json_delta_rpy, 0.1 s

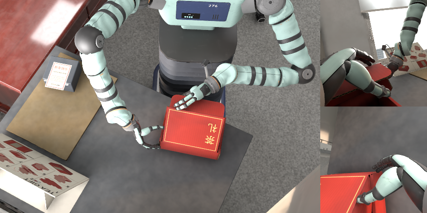R 506 -133 889, -16 94 -31, 60 -16 -79, 70, tips 13 -2 104, 18 81 106, 4 81 105. L 394 -64 973, 22 -80 -55, -76 21 -62, 71, tips 12 2 105, 18 -81 106, 4 -81 105. Base. Camera 1082 -98 2420, -42 -2 -91, -5 100 0

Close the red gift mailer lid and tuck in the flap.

{"right": {"grip": 0.86}}
